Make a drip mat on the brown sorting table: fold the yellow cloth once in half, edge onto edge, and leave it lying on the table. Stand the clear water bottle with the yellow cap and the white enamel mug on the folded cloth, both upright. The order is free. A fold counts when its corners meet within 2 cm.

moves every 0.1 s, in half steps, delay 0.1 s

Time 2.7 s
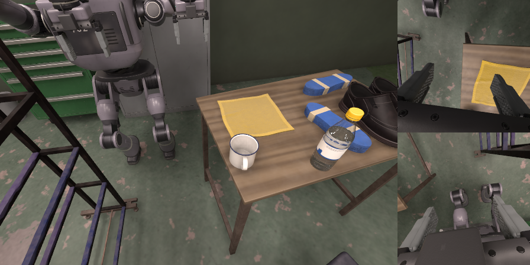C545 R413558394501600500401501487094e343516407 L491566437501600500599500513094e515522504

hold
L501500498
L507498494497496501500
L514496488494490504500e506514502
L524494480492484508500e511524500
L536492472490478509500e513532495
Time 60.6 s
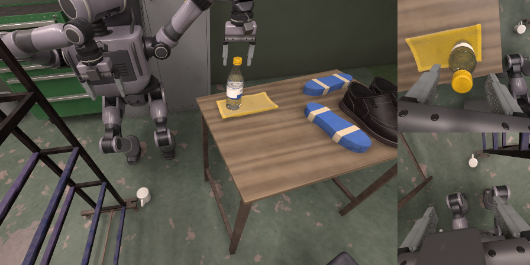C545 R413594394501600500401501487094e343553407 L531579414500600500401500513074e503537479

hold
L500500500500500500493
hold
L500500500500500500493
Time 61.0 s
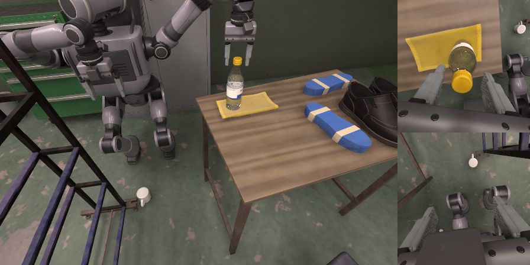C545 R413594394501600500401501487094e343553407 L531579414500600500401500513060e503537480

hold
L500500500500500500493
hold
L500500500500500500493
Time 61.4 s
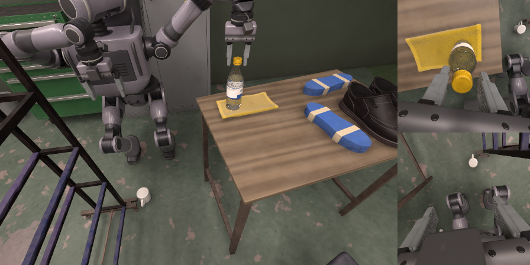C545 R413594394501600500401501487094e343553407 L531579414500600500401500513046e503537480

hold
L500500500500500500493
hold
L500500500500500500493
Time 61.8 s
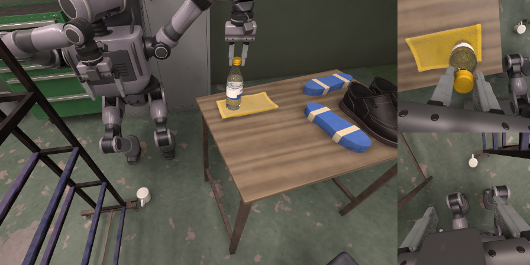C545 R413594394501600500401501487094e343553407 L531579414500600500401500513032e503537480

hold
hold
L498496499
L495486502500502500493
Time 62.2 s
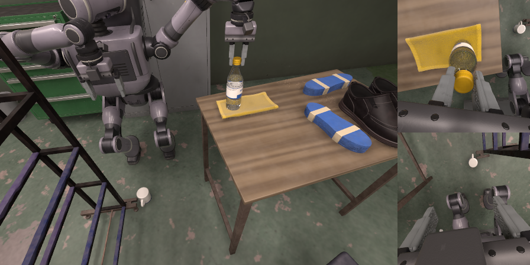C545 R413594394501600500401501487094e343553407 L531579414500600500401500513031e503537479

L485472504500504500504
L467458510498506499500
L447452516496512500500
L430454522495520502500
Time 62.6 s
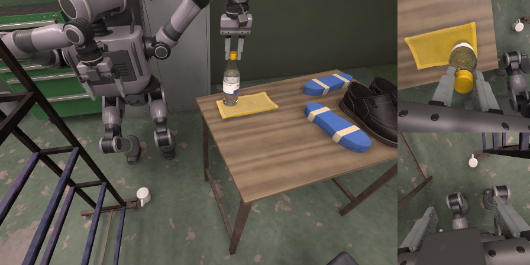C545 R413594394501600500401501487094e343553407 L524572416500600498402500519031e501534483

L421462527497528503500
L416472529496536505500
L411482529494544504500
L416494529494552504500
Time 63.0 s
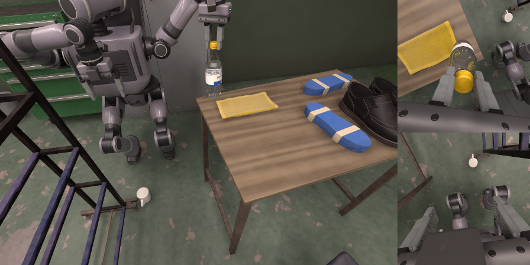C545 R413594394501600500401501487094e343553407 L506566422497600495410500544031e499533493

L421502527494558504500
L431510524494560504500
L440518522494560504500
L451524518494560504500
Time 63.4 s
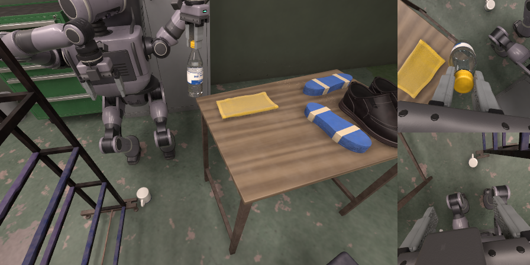C545 R413594394501600500401501487094e343553407 L490568428492599493439501579031e503538499

L457528514492562503500
L464532513492560503500
L468536512492560503500
L474538510493560501500
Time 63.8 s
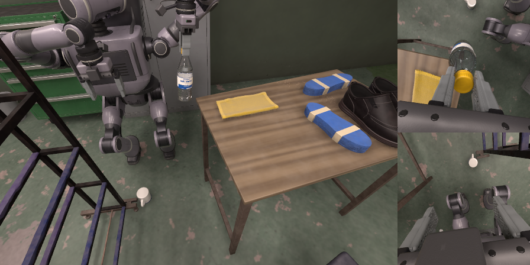C545 R413594394501600500401501487094e343553407 L482575430488599492476505597031e508543500

L479542508491560500500
L482544505491560500500
L485546504491558500500
L485550504491560500500
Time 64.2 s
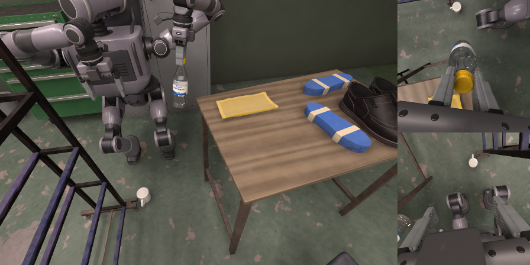C545 R413594394501600500401501487094e343553407 L477587432484598493527512595031e515556498

L488552503488560502500
L491554500488560502500
L492556499489560500500
L492558499488558497500
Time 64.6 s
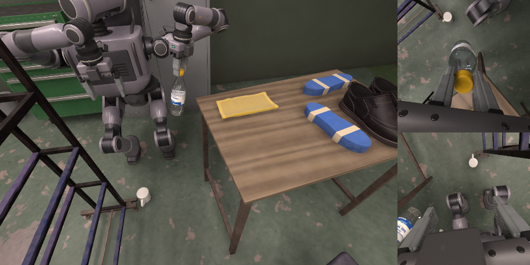C545 R413594394501600500401501487094e343553407 L475599432481598493567518571031e520568495

L494560499487560499500
L494564498487560499500
L493564495488558497500
L493568495486560496500
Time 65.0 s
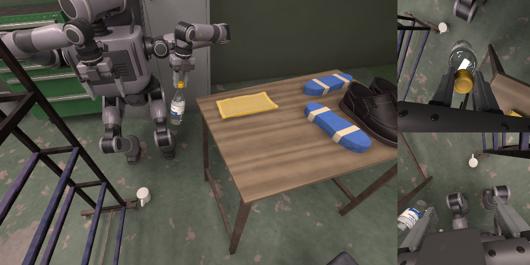C545 R413594394501600500401501487094e343553407 L473614431480598493592521532031e523582492

L494570493486560496500
L492574492486558496500e500554500
L491572492485556494500e496538498
L488566493487550494500e499518502
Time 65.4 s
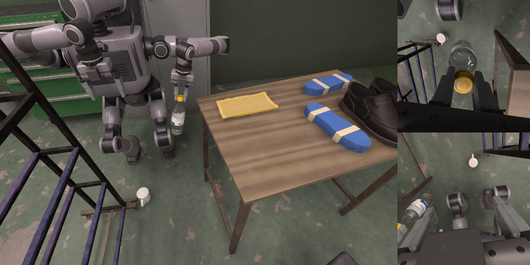C545 R413594394501600500401501487094e343553407 L472631430481598492597518487031e523593492

L489560491487544494500e501498503
L487564490488544493500e498524490
L481572488487550490500
L474580484487552490500
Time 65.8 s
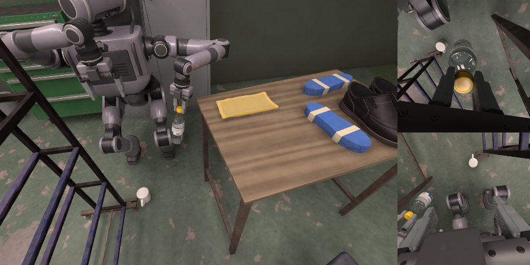C545 R413594394501600500401501487094e343553407 L469647427484598489587509451031e522601490

L471582487488548488500
L469578486486542487500
L468572488488538488500
L468562488490530487500
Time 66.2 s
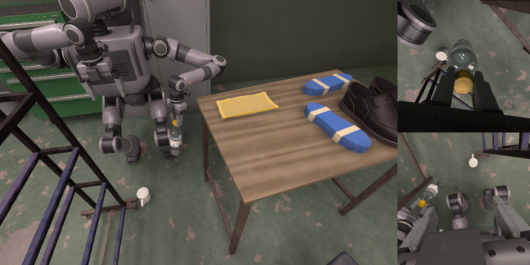C545 R413594394501600500401501487094e343553407 L463664425489598485568497427031e518615486

L470552489490524487500
L471542492491518490500
L475534493494514493500
L480524496496510494500
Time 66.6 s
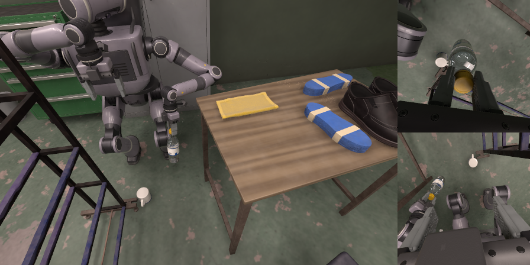C545 R413594394501600500401501487094e343553407 L456676423496598481552486416031e511629482

L492508499
hold
hold
L500498500497500501500
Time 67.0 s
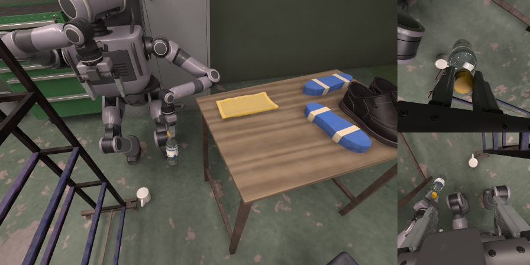C545 R413594394501600500401501487094e343553407 L454678422497598480551485415031e509630482

hold
L500496500
hold
hold
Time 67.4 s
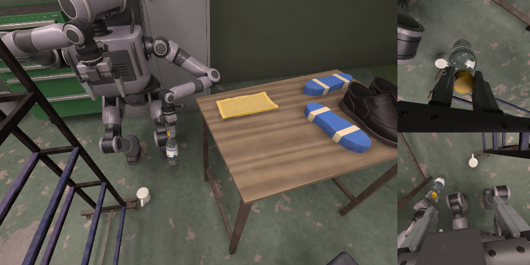C545 R413594394501600500401501487094e343553407 L455678422497598480551484415031e510630482

L500496500
hold
hold
hold
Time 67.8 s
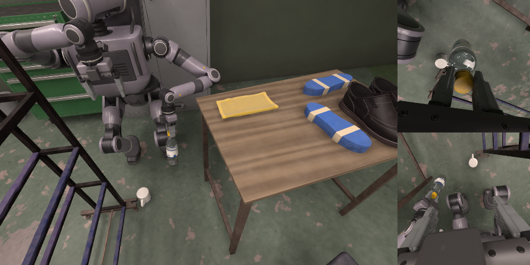C545 R413594394501600500401501487094e343553407 L455678422497598480551484415031e510630482

R500508500e500508500 L498504499e499510497
R500522500e500522500 L498518499e499524497
R500536500e500536500 L500534500e500536500
R500548500e499544497 L502546501e499542502
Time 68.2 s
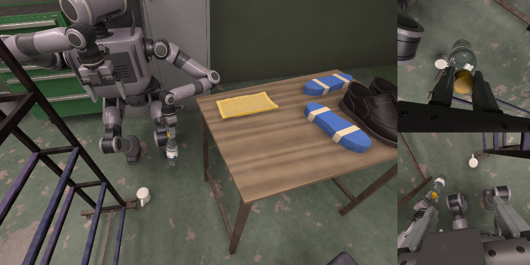C545 R413599394501600500401501487094e343557407 L454682422497598480551484415031e510635482

R500552500e499546497 L500550500e499544502
R500548500e499546497 L500546500e500544500
R500542500e500544500 L500540500e500542500
R500540500e500542500 L500538500e500542500
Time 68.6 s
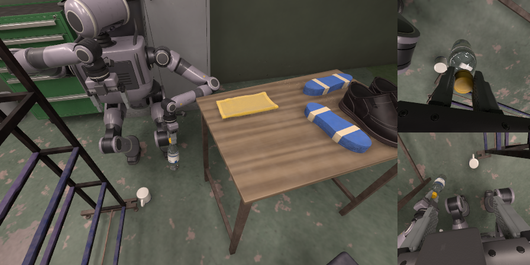C545 R413609394501600500401501487094e343565407 L454692422497598480551484415031e509643482

R500540500e500542500 L500538500e500542500
R499534502e501538503 L500530500e502538496
R499520502e501526503 L500516500e502526496
R500504500
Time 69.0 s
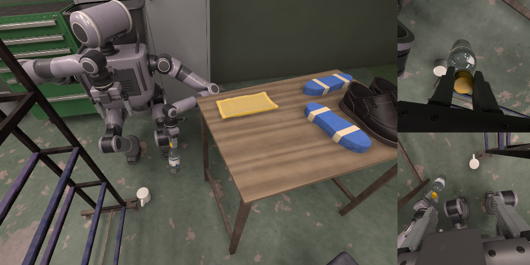C545 R413617394501600500401501487094e343576407 L454700422497598480551484415031e510653482

hold
hold
hold
hold
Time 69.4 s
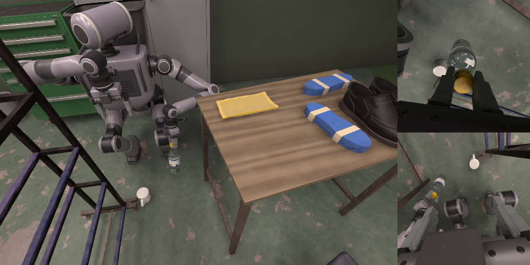C545 R413617394501600500401501487094e343575407 L455700422497598480551484415031e510653482

hold
L498514490499504502500
L496534479499508506500
L491550466499510508500
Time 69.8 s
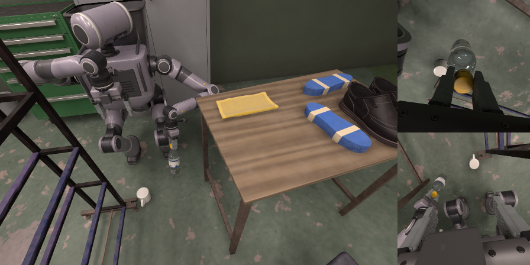C545 R413617394501600500401501487094e343575407 L454703421495598480549485414031e509654482

L483560458499512508500
L473562451499514508500
L467558451499516508500
L459550449499516508500
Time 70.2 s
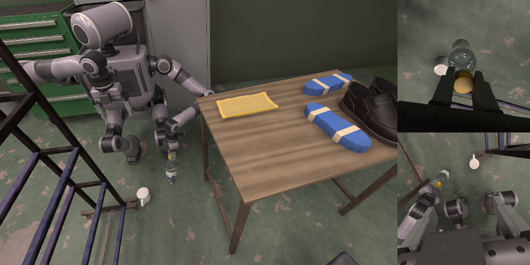C545 R413617394501600500401501487094e343575407 L449718410486597481540488409031e502662476

L450546450499516508500
L443538451498518506500
L436532452498522504500
L430524456497524503500
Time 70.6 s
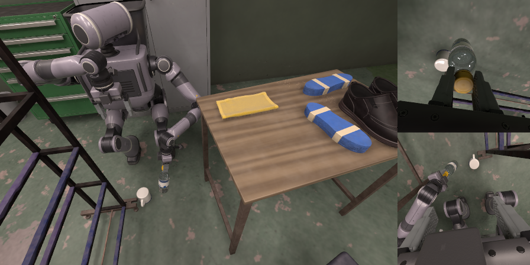C545 R413617394501600500401501487094e343575407 L436728399480597484526489404031e490668465

L426518464497528501500
L424514469498532499500
L426508475496534498500
L432504481496536500500
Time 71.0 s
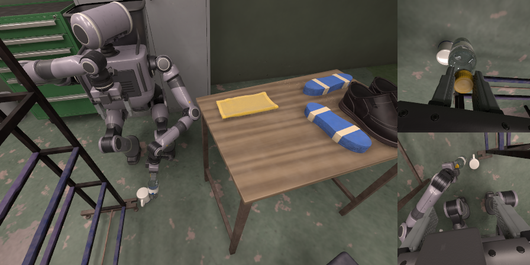C545 R413617394501600500401501487094e343575407 L422732392478597487506488401031e481670456

L437502486496536500500
L445500491496534498500
L448498495496536498500
L454498500496536498500
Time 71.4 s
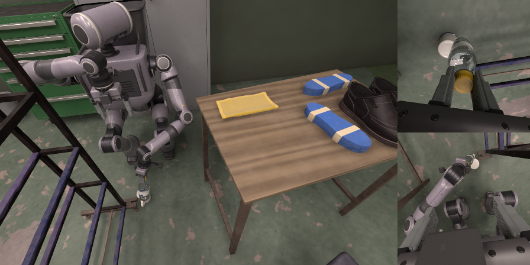C545 R413617394501600500401501487094e343575407 L407733389476597492474486404031e469669446

L458496501496534498500
L461496505498536499500
L463496506497536501500
L466498507496536500500
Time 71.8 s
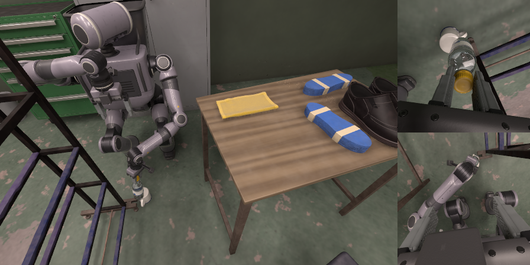C545 R413617394501600500401501487094e343576407 L398733390476597497449485415031e462668441

L468498508496536500500
L471498511497534501500
L474498510497534503500
L474496510497536503500
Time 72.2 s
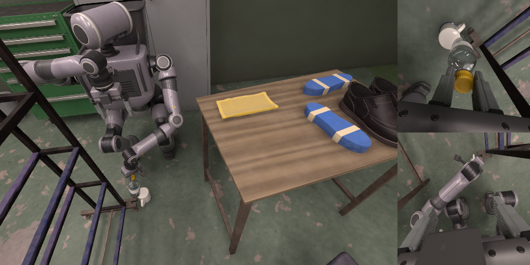C545 R413617394501600500401501487094e343576407 L391733392476597501428483433031e458666438

L477498512497536503500
L478498515497536503500
L478500515497536503500
L478498515497536503500
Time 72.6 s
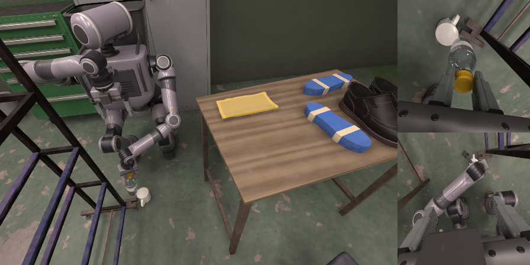C545 R413617394501600500401501487094e343576407 L386734395476597505412480456031e454665437

L482498516496536505500
L485500515496534505500
L485500515496532505500
L492498509498520504500
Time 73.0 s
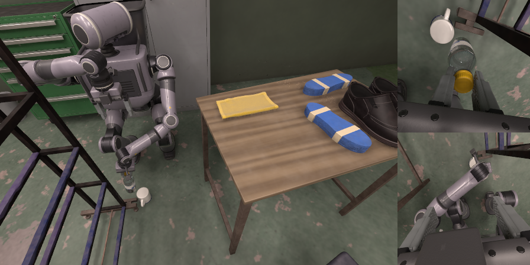C545 R413617394501600500401501487094e343576407 L383734398475596509404477482031e452665436

hold
hold
hold
Le503494493
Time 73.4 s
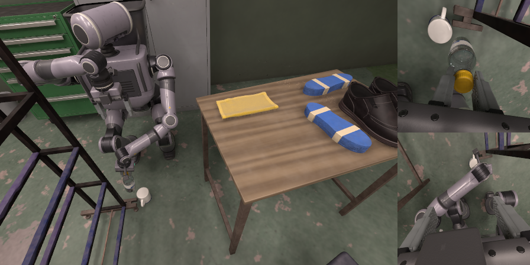C545 R413617394501600500401501487094e343576407 L382734399475596509404477484031e452664436

Le505486485
L500498500e505484483
L498508499e498490488
L496520500
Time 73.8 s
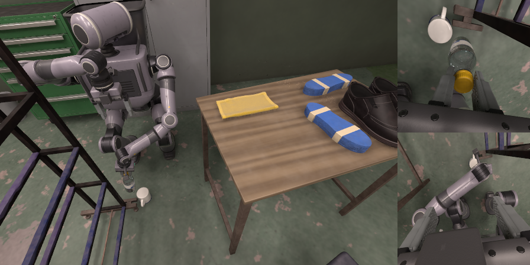C545 R413617394501600500401501487094e343576407 L382735399475596510404477484031e453662433

L496528500
L496534500499500502500
L494536499
L492536499500500504500
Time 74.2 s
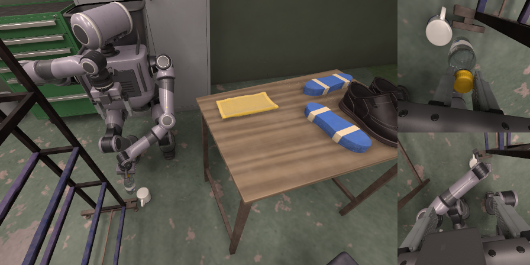C545 R413617394501600500401501487094e343576407 L381743399475596510404476484031e448664435

L494536499
L494536499
L494534498499500502500
L494534498
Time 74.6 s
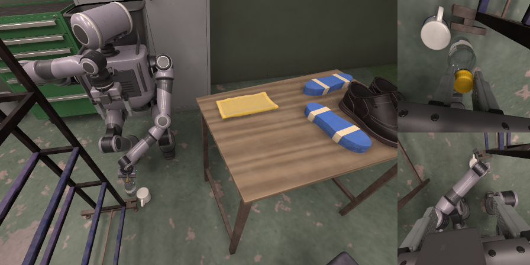C545 R413617394501600500401501487094e343576407 L380750398473596510405475484031e443665436

L496528498499500502500
L496520498
L498512499499498502500
hold
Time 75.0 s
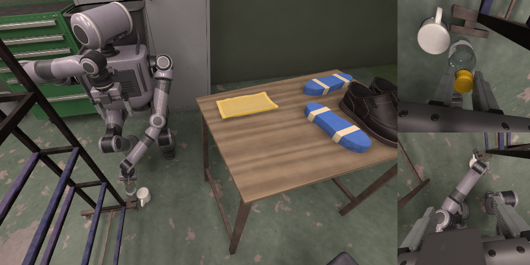C545 R413617394501600500401501487094e343576407 L379756398472596509405474484031e436665438

hold
L501498498
hold
hold
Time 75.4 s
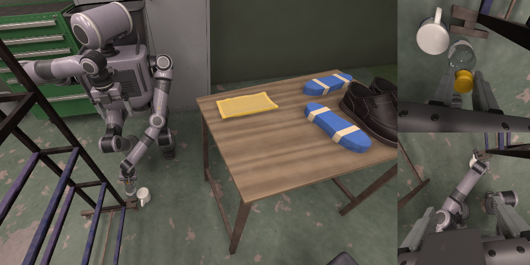C545 R413617394501600500401501487094e343576407 L379757398472596509405474484031e435665438

L506498501501502498500
L513498501502502496500
L517498501501500494500
L514496502501500494500
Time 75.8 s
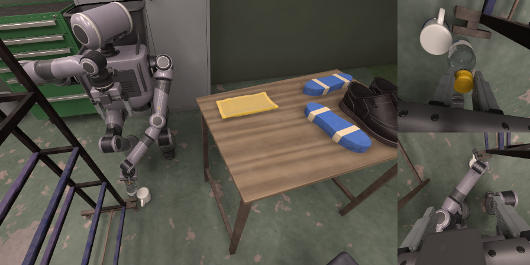C545 R413617394501600500401501487094e343576407 L381757398474596510404476484031e436665438

L516498503501502492500
L517498501502502490500
L517498501502502490500
L517496501502500490500
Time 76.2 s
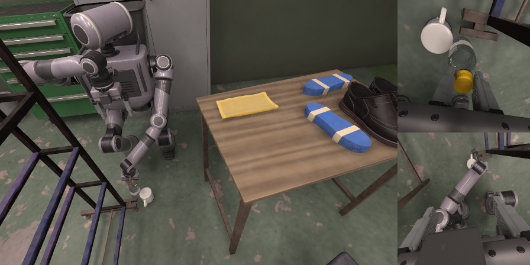C545 R413617394501600500401501487094e343576407 L385757399481598510403483485031e437665437

L517496501501500492500
L518498499501502492500
L517498501501502492500
L517496501500502489500
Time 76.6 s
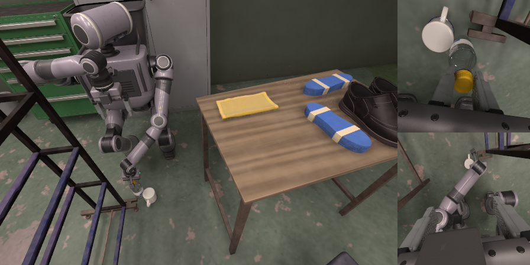C545 R413617394501600500401501487094e343576407 L388756399487599511402488486031e439665437

L516496498500502491500
L516496498500500491500
L514498497500500491500
L516498498500502491500
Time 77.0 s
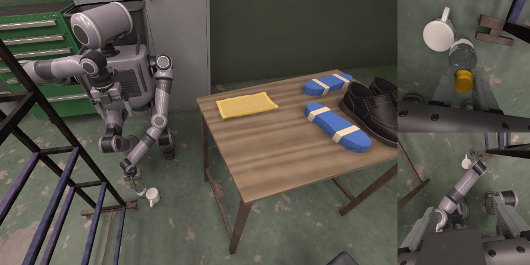C545 R413617394501600500401501487094e343576407 L392756398494599510401495486031e439664436

L514496497497502492500
L515496496497500492500
L515496496497500492500
L515496496497500492500
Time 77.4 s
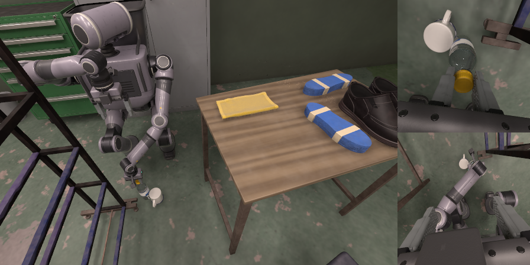C545 R413617394501600500401501487094e343576407 L395756398499600508401500487031e441664436

hold
L503498499
hold
hold
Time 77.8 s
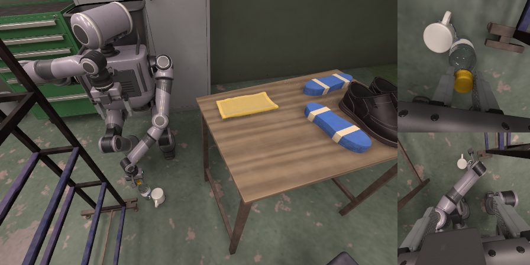C545 R413617394501600500401501487094e343576407 L396756398501600507401502487031e441664436

hold
hold
hold
hold
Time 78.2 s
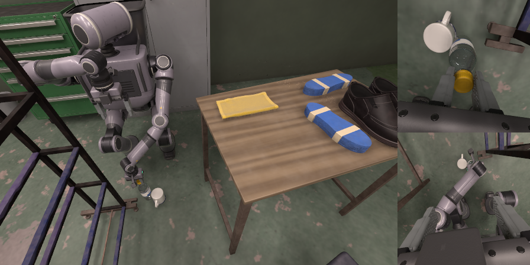C545 R413617394501600500401501487094e343576407 L396756398501600507401502487031e441664436

L500498489497488503500
L503498477495476507500
L507498473495474507500
L508498471497476503500
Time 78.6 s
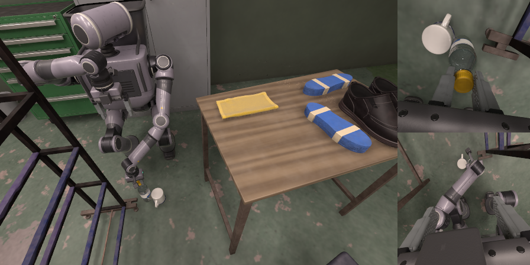C545 R413617394501600500401501487094e343576407 L397756394497600504404498473031e442664436

L511498470496476500500
L512496472496478500500
L518498479498478499500
L523498486501480498500
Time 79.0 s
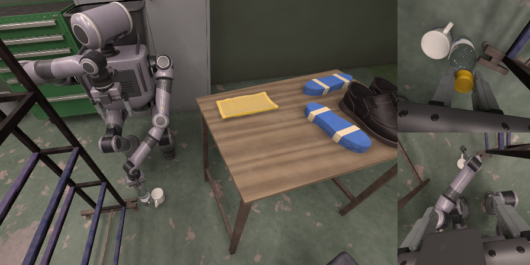C545 R413617394501600500401501487094e343576407 L400756388496600501410497457031e441663435

L525498502503484499500
L527498514503488499500e538502499
L529498519503492497500e539502500
L528496516503494497500e536504503
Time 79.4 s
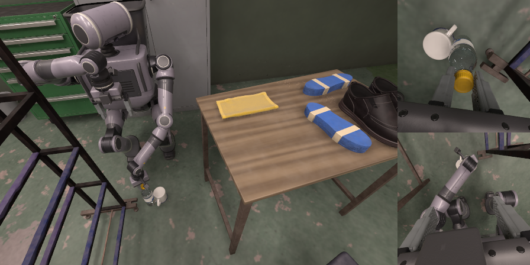C545 R413617394501600500401501487094e343575407 L406756390496600502415498448031e449664435

L529498519503494497500e537506505
L527498518503494497500
L527498518
L527498518
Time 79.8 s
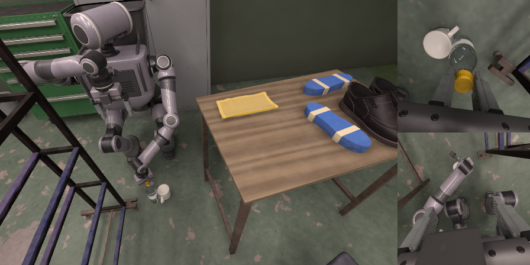C545 R413617394501600500401501487094e343576407 L412756394498600504417500445031e457665437

L527498518503500499500
L525498517
L527498518503498499500
L527498518
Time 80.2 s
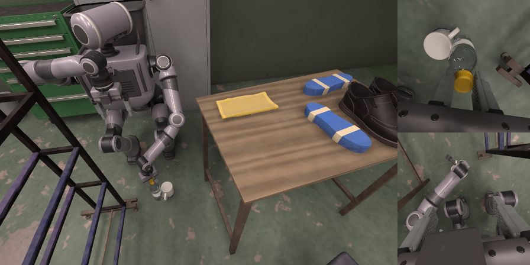C545 R413617394501600500401501487094e343576407 L417756398497600505417500444031e464665439

L527498518503500497500
L525498517503500497500
L525498517
L525498517503498499500
